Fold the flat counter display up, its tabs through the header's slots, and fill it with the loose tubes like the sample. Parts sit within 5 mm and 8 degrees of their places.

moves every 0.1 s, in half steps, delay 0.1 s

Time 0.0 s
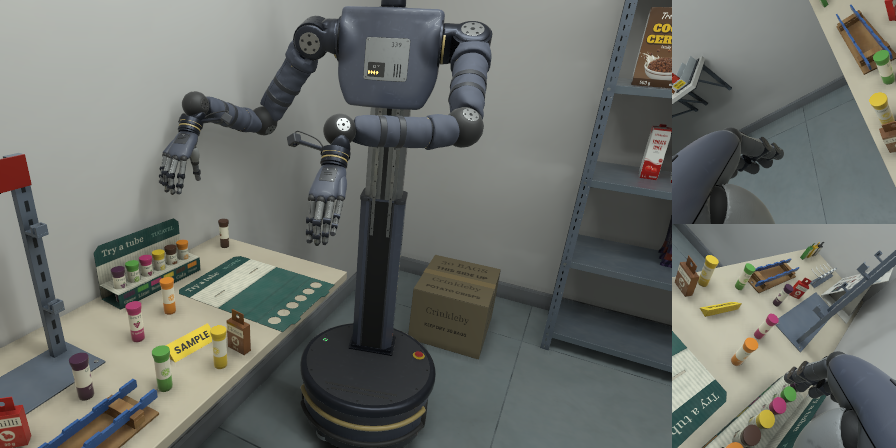C523 R404608567500600500477500403096t515488623i521606624m504606625r487607622l472604602e444581657 L496606494500600500523500597096t515512623i521394624m504394625r487393622l472396602e580558540

hold
R506498494500498500500 L506500504498504500500
R517498487500496500500 L513502511496510498500
R534496474500492498500 L527506522494520496500
R552492461500488498500 L540508532490530495500
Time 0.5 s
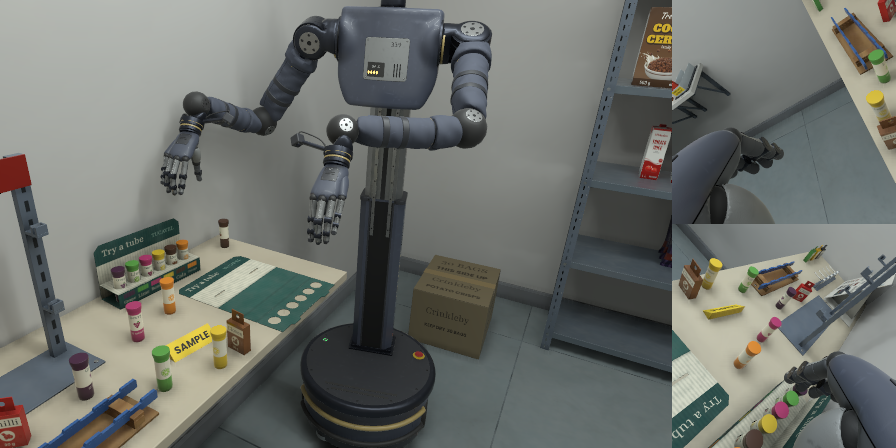C523 R406608565500600500480500402096t515488623i521606624m504606625r487607622l472604602e444581657 L497606496501600498528502596096t515512623i521394624m504394625r487393622l472396602e582558540

R567490448500486498500 L552510541486538495500
R577490442500484498500 L561512548482542495500
R580488438498482498500 L563512550482546497500
R580490438498482498500 L563512552482546497500e604490510
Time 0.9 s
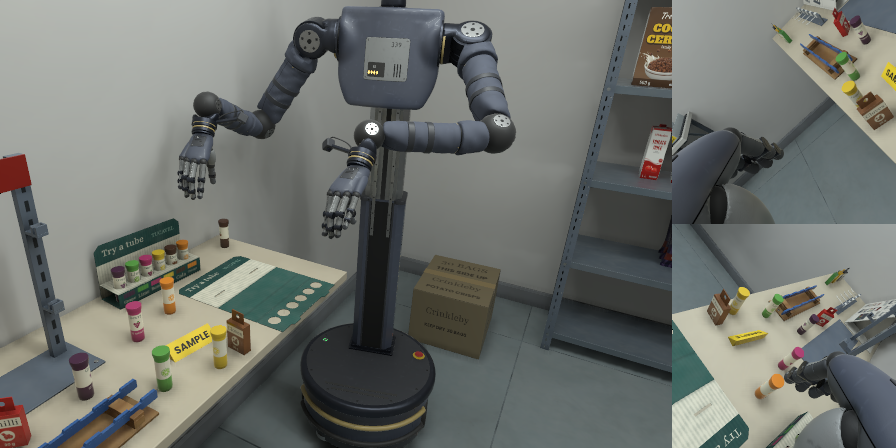C523 R421605553502600500491500400096t515488623i521606624m504606625r487607622l472604602e443583650 L509608504502599485555511583096t515512623i521394624m504394625r487393622l472396602e600561540

R578490438498482496500e507512440 L563512552482546499500
R578490436500482496500e510512436 L563514552484546501500
R580490436500482496500e510508434 L565514552484546501500
R580490438500480498500e512506435 L565512552482546503500
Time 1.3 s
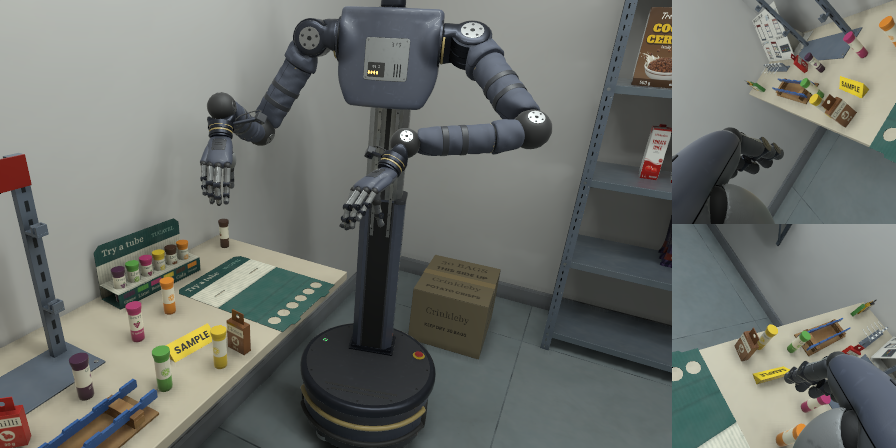C523 R439603539504600501505500400096t515488623i521606624m504606625r487607622l472604602e444585637 L523611515495596472580521556096t515512623i521394624m504394625r487393622l472396602e623558544

R578490438500480498500 L565512550484546507500
R578488438498482496500 L565514550486546507500
R580490438498482496500 L565514548485546509500
R578490438500482498500 L565514550485548511500
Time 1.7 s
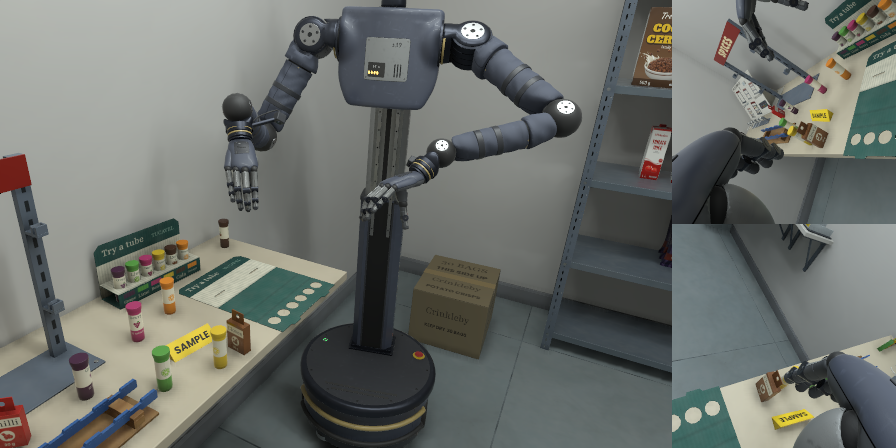C523 R456601526506600501519500402096t515488623i521606624m504606625r487607622l472604602e447586622 L537613526479591464593530521096t515512623i521394624m504394625r487393622l472396602e644552553

R576490438500482498500 L565514548485548511500
R576492440500484496500 L565514546487546513500
R567500450500486496500 L565514546489546515500
R550506461500488498500 L564516546491546516500
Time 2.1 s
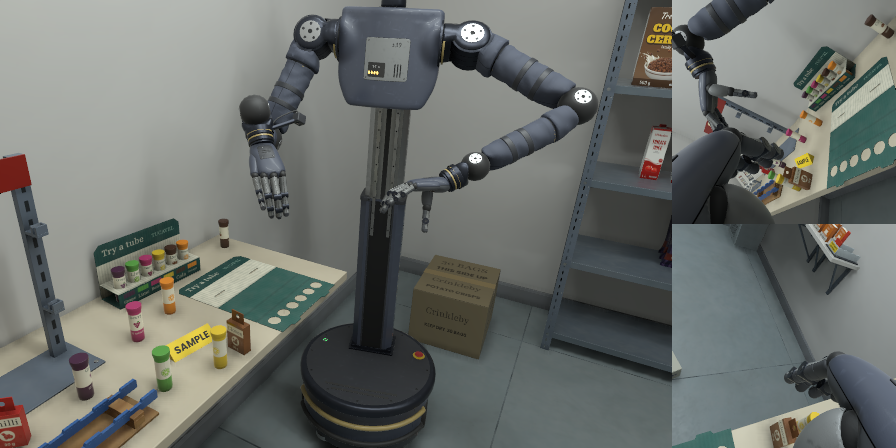C523 R473600512508600503532501405096t515488623i521606624m504606625r487607622l472604602e453584606 L551616537458584465591539484096t515512623i521394624m504394625r487393622l472396602e658546565

R531510476498492498500 L554518539493538514500
R515512489 L542520530495530510500
R504510496 L525520519498520508500
R498504498500500500500 L512518509498510504500
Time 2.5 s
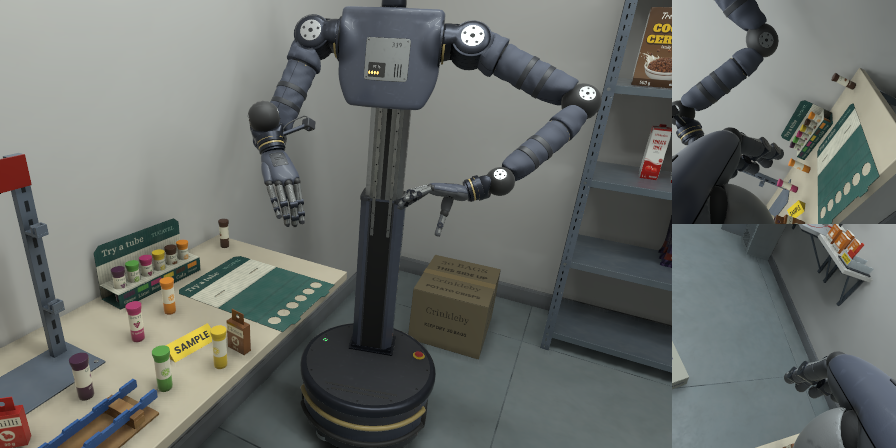C523 R479602507508600503537500407096t515488623i521606624m504606625r487607622l472604602e457583600 L562620545442577474579545458096t515512623i521394624m504394625r487393622l472396602e664544572

R498502500 L502512502500504500500
L500506500
hold
hold
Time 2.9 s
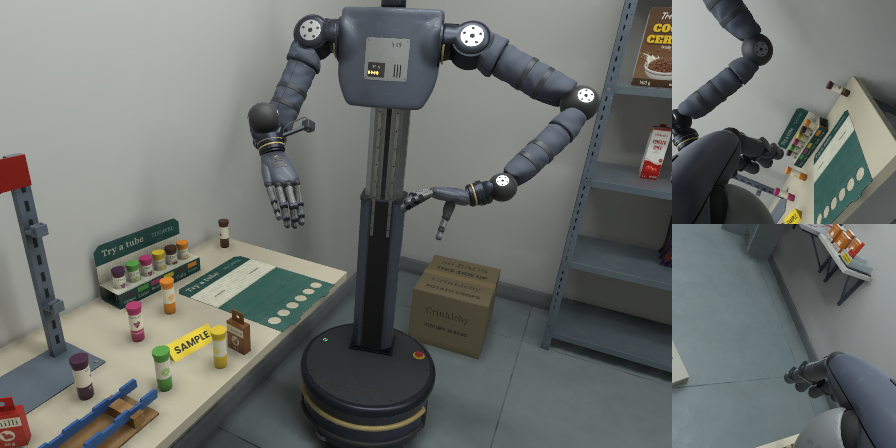C523 R479602507508600503537500407096t515488623i521606624m504606625r487607622l472604602e457583600 L563622546441577476577546456096t515512623i521394624m504394625r487393622l472396602e663546572

hold
B500500503
B500500510
B500500521
L502500502 B500500533
R504498500 B500500543
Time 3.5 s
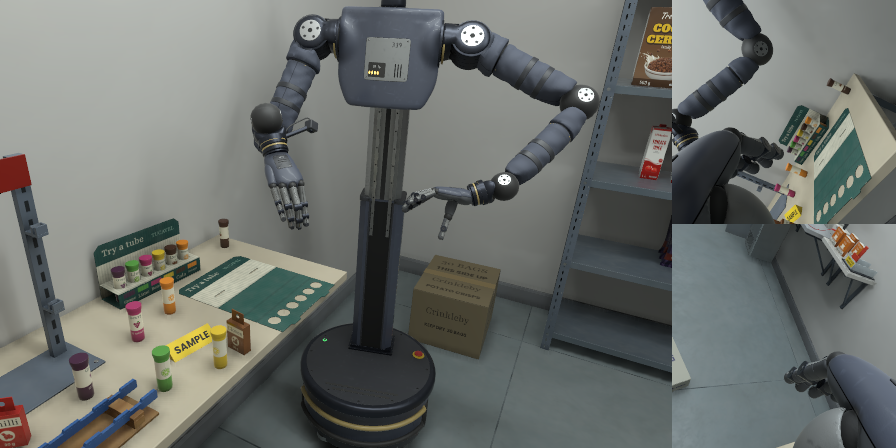C523 R483602505508600504540500408096t515488623i521606624m504606625r487607622l472604602e458583598 L565622546441577474579546458096t515512623i521394624m504394625r487393622l472396602e665546576

B500500551
R504498500 L502500500 B500500557
R502500500 B500500564
B500500570
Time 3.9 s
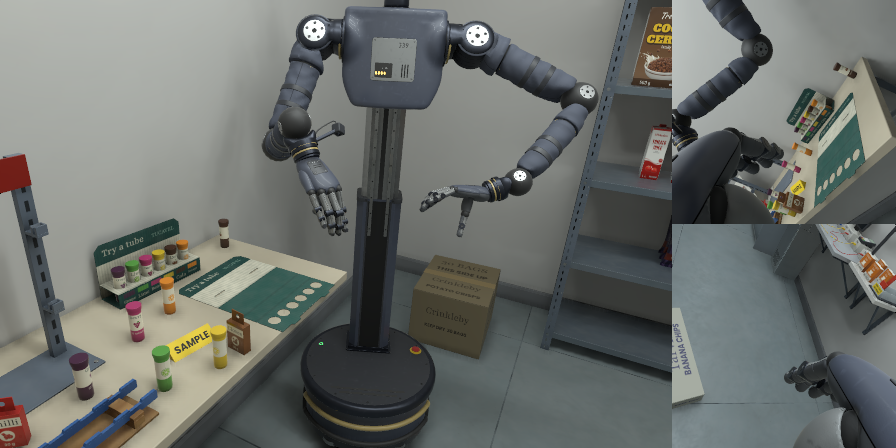C523 R504602497508600505553500415096t515488623i521606624m504606625r487607622l472604602e465583585 L579622551446577466584546471096t515512623i521394624m504394625r487393622l472396602e673546595

B500500574
R502500500 L502500502 B500500577
B500500578
R500498500500498500500 B500500578
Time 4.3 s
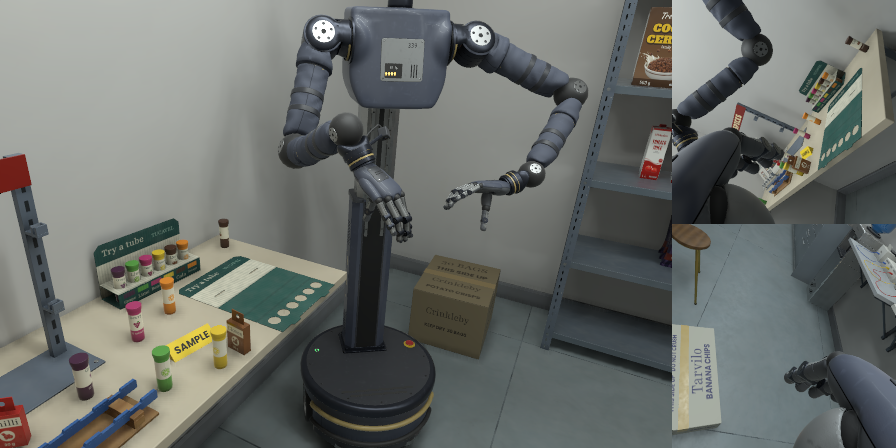C523 R537602492506600506571500429096t515488623i521606624m504606625r487607622l472604602e479583568 L598622560455577455588546490096t515512623i521394624m504394625r487393622l472396602e680546624

Re506502502 B500500576
R498500502 B500500574
B500500569
B500500563
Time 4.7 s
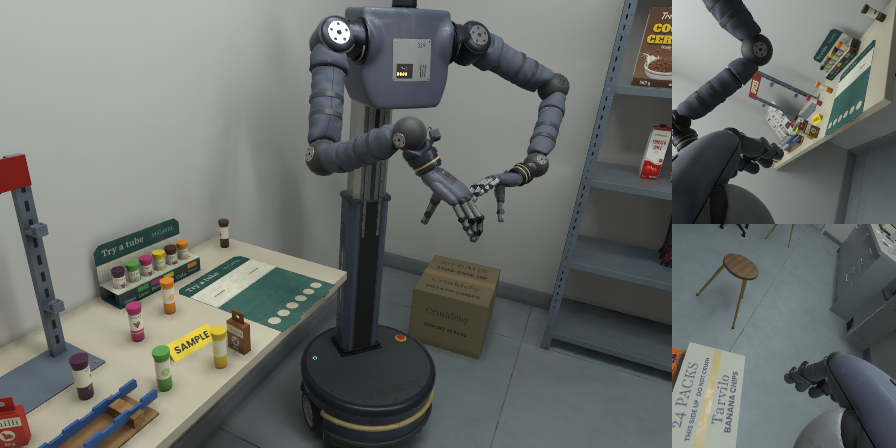C523 R571602494504600508586500449096t515488623i521606624m504606625r487607622l472604602e498584555 L615622575467577445588546511096t515512623i521394624m504394625r487393622l472396602e679546656

B500500556
B500500548
R498500498 L498498498 B500500538
R496500498 B500500529
